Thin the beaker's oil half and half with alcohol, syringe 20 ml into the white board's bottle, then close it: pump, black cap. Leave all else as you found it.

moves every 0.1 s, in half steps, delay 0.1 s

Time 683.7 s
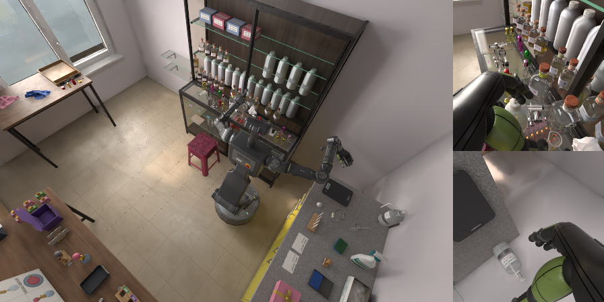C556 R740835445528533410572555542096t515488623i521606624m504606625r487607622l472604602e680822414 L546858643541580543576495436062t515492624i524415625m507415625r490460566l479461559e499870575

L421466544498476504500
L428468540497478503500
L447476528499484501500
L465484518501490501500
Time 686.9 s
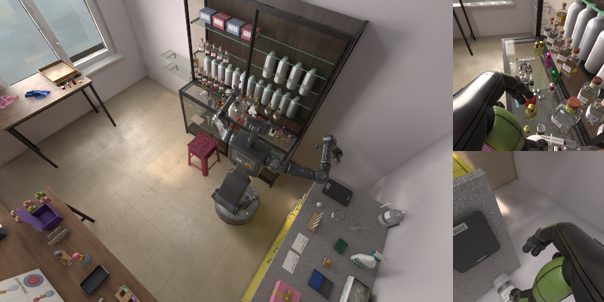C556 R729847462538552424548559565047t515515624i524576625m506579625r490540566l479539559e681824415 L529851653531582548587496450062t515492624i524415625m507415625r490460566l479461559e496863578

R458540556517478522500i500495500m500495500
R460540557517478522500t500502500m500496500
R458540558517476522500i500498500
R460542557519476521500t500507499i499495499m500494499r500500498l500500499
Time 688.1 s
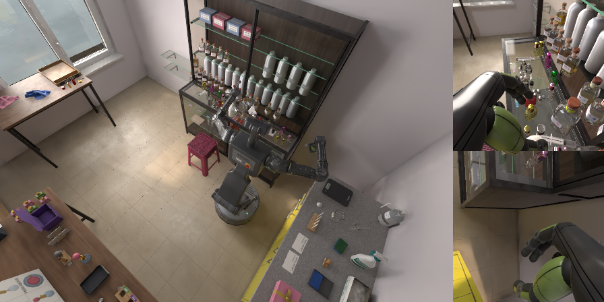C556 R704876501531590470482537591036t515522624i524572625m506572625r490540566l479539560e683827421 L529851653531582548587496450062t515492624i524415625m507415625r490460566l479461559e496863578

R461542556517478522500e507506526
R461542556516476521500
R461542556517476519500
R461544556519476521500
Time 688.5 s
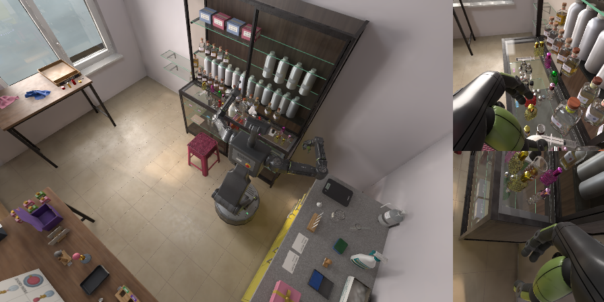C556 R695886514520597486461521589036t515522624i524572625m506572625r490540566l479539560e685830428 L529851653531582548587496450062t515492624i524415625m507415625r490460566l479461559e496863578

R463544554517478522500
R466542552516478521500
R472534544515482516500
R480522529509488510500
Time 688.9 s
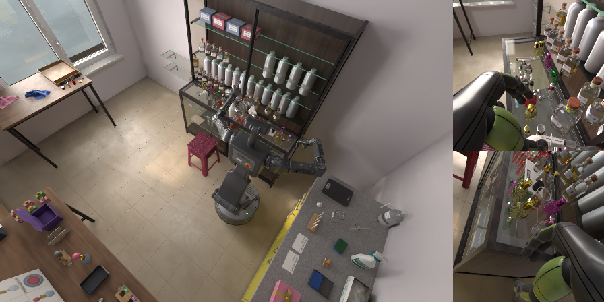C556 R688896527506600499445504583036t515522624i524572625m506572625r490540566l479539560e686836436 L529851653531582548587496450062t515492624i524415625m507415625r490460566l479461559e496863578

R488510516505494506500
R494502505
hold
hold
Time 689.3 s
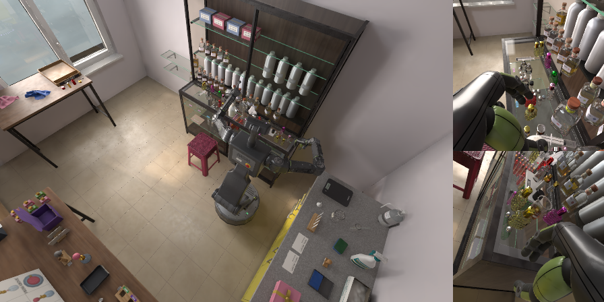C556 R686897529503600502443500582036t515522624i524572625m506572625r490540566l479539560e686837438 L529851653531582548587496450062t515492624i524415625m507415625r490460566l479461559e496863578

hold
hold
R502500496
hold
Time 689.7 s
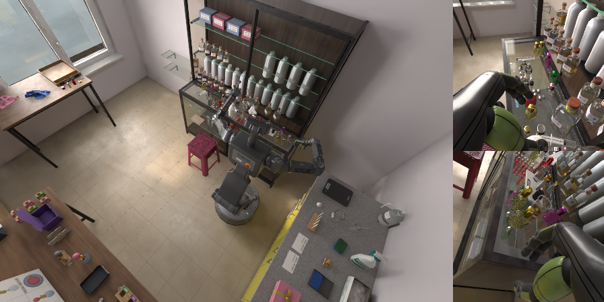C556 R686897529503600501443501582036t515522624i524572625m506572625r490540566l479539560e686837438 L529851653531582548587496450062t515492624i524415625m507415625r490460566l479461559e496863578

hold
hold
B499501500
B496505500
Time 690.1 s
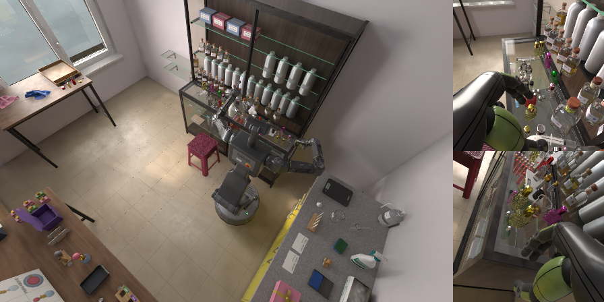C556 R686897529503600502443500582036t515522624i524572625m506572625r490540566l479539560e686837438 L529851653531582548587496450062t515492624i524415625m507415625r490460566l479461559e496863578

B491512501
B485520502
B480527502
B475533502
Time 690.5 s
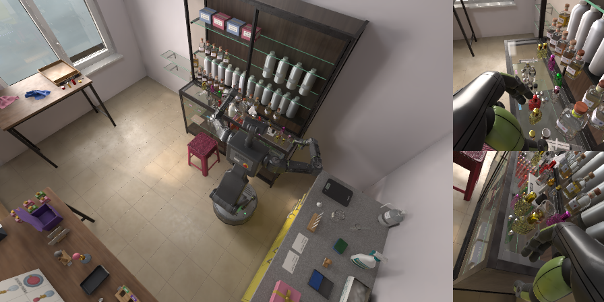C556 R677898529503600502442500582036t515522624i524572625m506572625r490540566l479539560e676837438 L519850653531582549587497451062t515492624i524415625m507415625r490460566l479461559e485863577

B471538503
R499498499 B468543503
B465547503
B462550504
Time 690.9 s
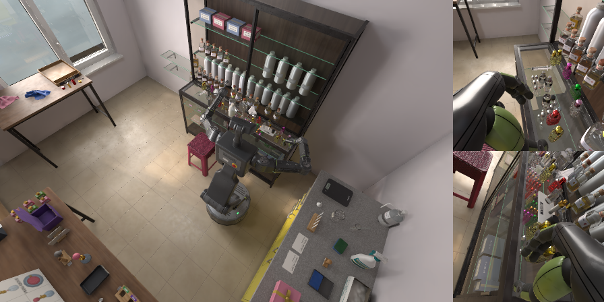C556 R653897530503600502442500581036t515522624i524572625m506572625r490540566l479539560e653837439 L494850652530582549587497452062t515492624i524415625m507415625r490460566l479461559e461863577

B459553504
B458555504
B458555504
B459554504
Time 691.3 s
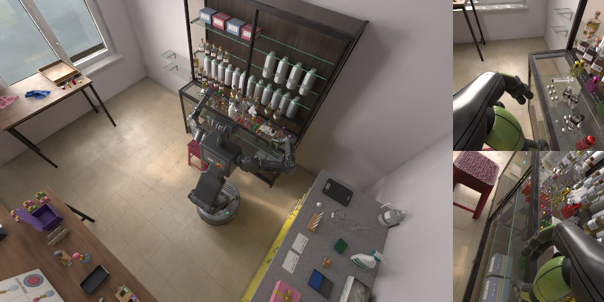C556 R621897530503600502441501580036t515522624i524572625m506572625r490540566l479539560e624837440 L461850651530582549588496453062t515492624i524415625m507415625r490460566l479461559e430863575

B460553504
B462551504
B464549504
B466544503
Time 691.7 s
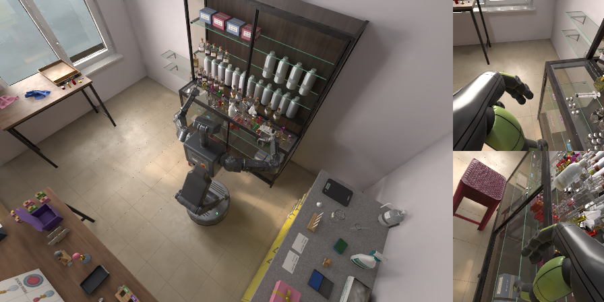C556 R592897531503600502440501580036t515522624i524572625m506572625r490540566l479539560e596837441 L430851650529582549589496454062t515492624i524415625m507415625r490460566l479461559e401863573

B470539503
B475534503
B479528502
B484521501
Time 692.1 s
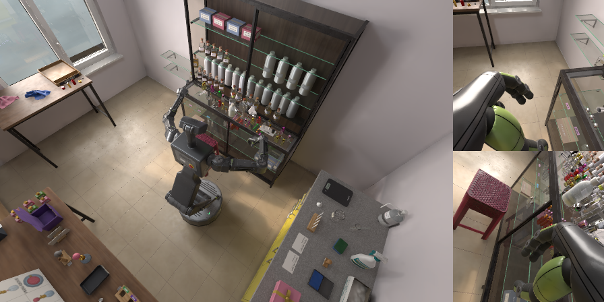C556 R572897531503600502439501579036t515522624i524572625m506572625r490540566l479539560e577837441 L409851648529582550589496454062t515492624i524415625m507415625r490460566l479461559e381863571

L503498497 B489514501
B495507501
B499503500
B501504500
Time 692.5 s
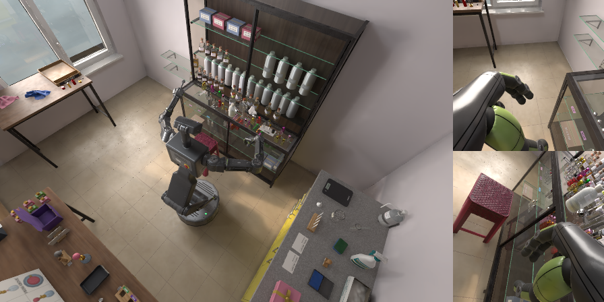C556 R567897531503600502439501579036t515522624i524572625m506572625r490540566l479539560e572837441 L404851648529582550589496455062t515492624i524415625m507415625r490460566l479461559e375863571

B501509500
B501514501
B501519501
B502524501
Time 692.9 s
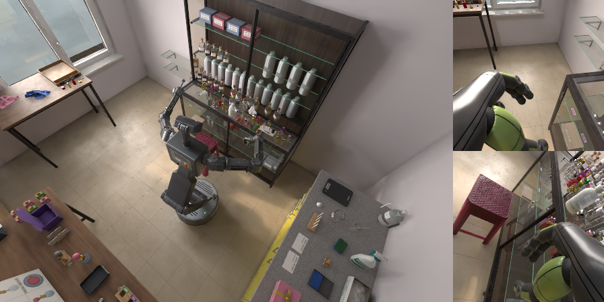C556 R564897534503600502439500579036t515522624i524572625m506572625r490540566l479539560e568837444 L400850651528582550589497455062t515492624i524415625m507415625r490460566l479461559e370863574

B503528502
B503532502
R499500501500498500500 B504536502
B504540502
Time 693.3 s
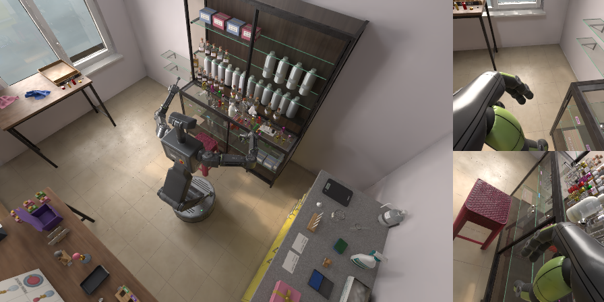C556 R552898544503600502438500578036t515522624i524572625m506572625r490540566l479539560e557837454 L389851660528582550589497455062t515492624i524415625m507415625r490460566l479461559e359863583

R497496500 B504543503
B505546503
B505550503
B505553503
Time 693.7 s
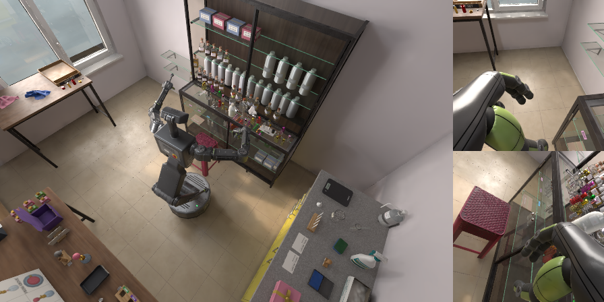C556 R536897558503600502437500578036t515522624i524572625m506572625r490540566l479539560e541837468 L371850672528582550590497456062t515492624i524415625m507415625r490460566l479461559e342863595

B506556503
B506558503
B506561503
B506563503
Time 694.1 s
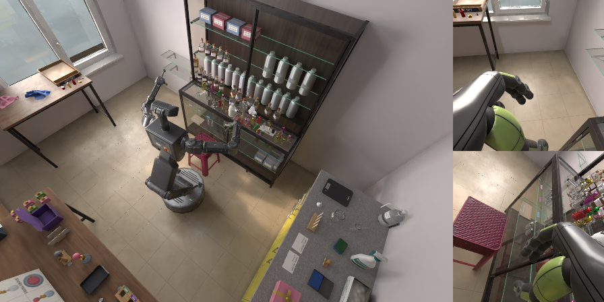C556 R512897577503600502436500577036t515522624i524572625m506572625r490540566l479539560e521837485 L346851690527582550590496457062t515492624i524415625m507415625r490460566l479461559e321863610

B506564504
B506565504
B506566504
B507566503
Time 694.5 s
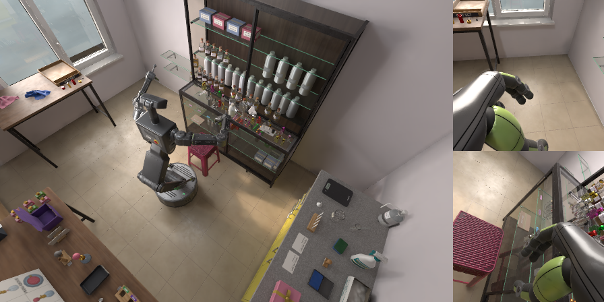C556 R491897594503600502435500576036t515522624i524572625m506572625r490540566l479539560e498837504 L324851705527582551591496458062t515492624i524415625m507415625r490460566l479461559e297863627

B507567504
B507567504
B506567504
B506566503
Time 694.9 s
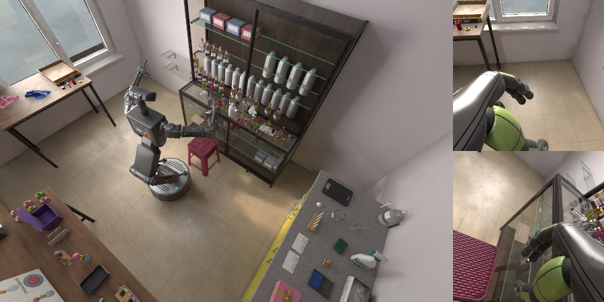C556 R464897616503600502434500575036t515522624i524572625m506572625r490540566l479539560e475837523 L295851724526582551591496459062t515492624i524415625m507415625r490460566l479461559e272863644

B506565503
B507564504
B507562504
B506560503
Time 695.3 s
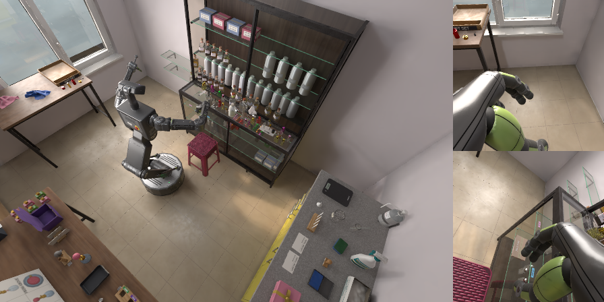C556 R440897634503600502434501575036t515522624i524572625m506572625r490540566l479539560e452837542 L270851740526582551592496460062t515492624i524415625m507415625r490460566l479461559e248863660

B505558503
B505556503
B505552503
B505549503
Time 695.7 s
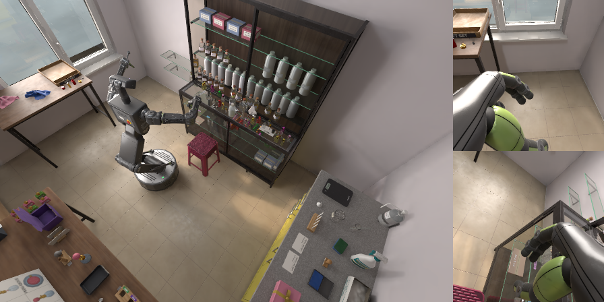C556 R420897649503600502433501574036t515522624i524572625m506572625r490540566l479539560e432837557 L248851754525582552592496461062t515492624i524415625m507415625r490460566l479461559e227863674

B505546503
B504543502
B504539502
B504535502
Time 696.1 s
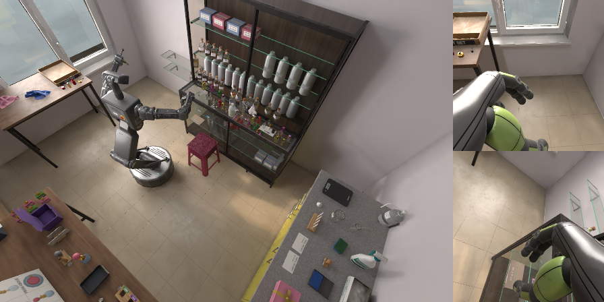C556 R406897659503600502432501574036t515522624i524572625m506572625r490540566l479539560e417837569 L234851763525582552592496461062t515492624i524415625m507415625r490460566l479461559e211863684

B503531502
B502527502
B502523501
B502518501
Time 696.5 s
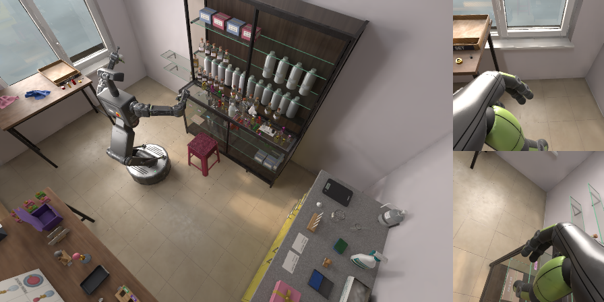C556 R395897667503600502432501573036t515522624i524572625m506572625r490540566l479539560e407837577 L223851770525582552592496462062t515492624i524415625m507415625r490460566l479461559e200863691

B502513501
B501509501
hold
B503500500
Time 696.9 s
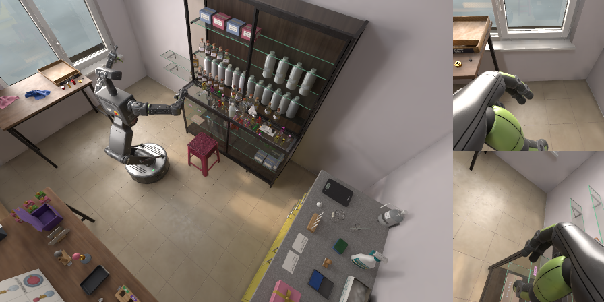C556 R392897669503600502432501573036t515522624i524572625m506572625r490540566l479539560e403837579 L219851772525582552592496462062t515492624i524415625m507415625r490460566l479461559e196863693

B509497500
B518496501
B527494501
B535492502
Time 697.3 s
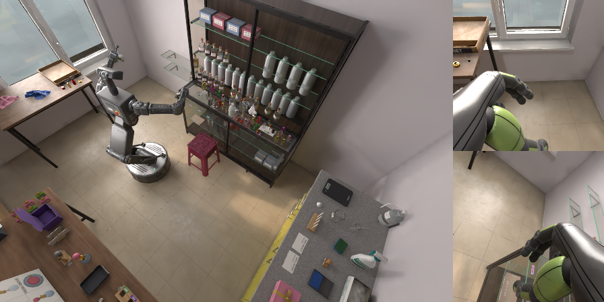C556 R396897674503600502432500573036t515522624i524572625m506572625r490540566l479539560e408837586 L223850776525582552593496462062t515492624i524415625m507415625r490460566l479461559e201863698

B541490502
B546489503
B550488503
B553487503
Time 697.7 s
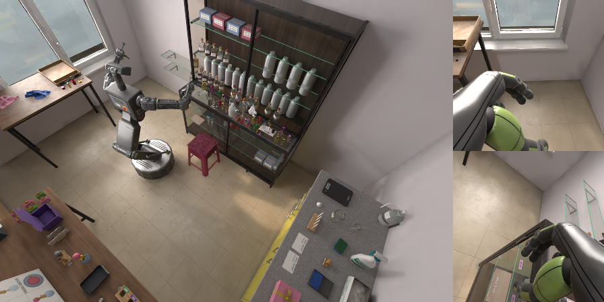C556 R412897693503600502431500572036t515522624i524572625m506572625r490540566l479539560e422837602 L238851794524582552593496463062t515492624i524415625m507415625r490460566l479461559e214863713

B554486503
B554486503
B554487503
B552488502
